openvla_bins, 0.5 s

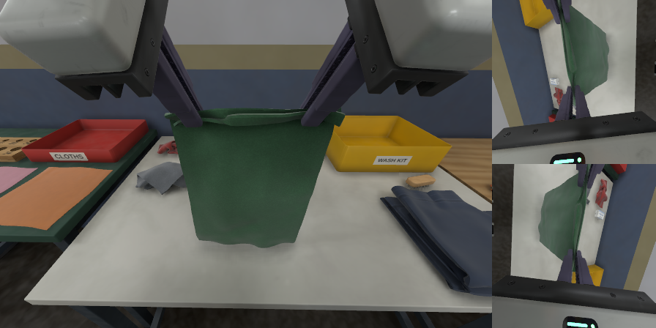R 90 -71 252, -8 30 95, -1 -95 30, 8. L -74 -69 252, 8 30 95, 1 95 -30, 7. Base. Head 0 36. Camera 449, 0 -81 -58

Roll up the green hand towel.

128 128 128 128 128 128 16 128 128 128 128 128 128 10 128 128 128 128 128
